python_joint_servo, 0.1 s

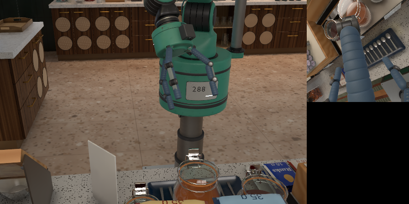R joints 25 2 32 102 63 27 -81, 739 -201 1238, 60 17 -78, 8 -99 -15, 128. Torso joints 281. Camera 1469 -381 1576, -90 11 -41, 12 99 0
arm.servo_j([0.441, 0.037, 0.565, 1.776, 1.106, 0.473, -1.411])
arm.gripper.move(0.128)
torso.move(0.281)

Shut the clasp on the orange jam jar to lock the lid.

finish()
